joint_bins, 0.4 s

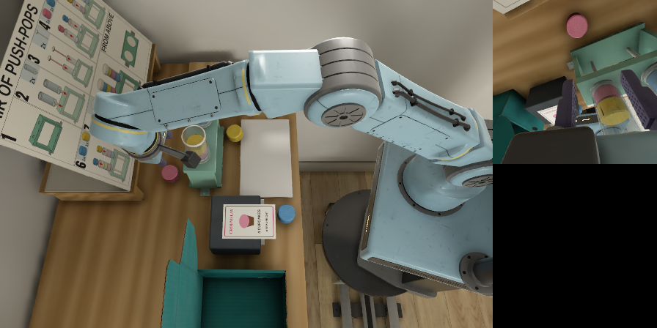R joints -19 47 0 61 -32 90 -15, 661 188 163, -4 -11 -99, 15 -98 10, 50. Torso joints 522. Base. Camera 393 413 813, 14 -37 -92, -96 -30 -2

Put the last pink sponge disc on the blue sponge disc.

128 150 130 137 140 89 148 177 128 128 128 128
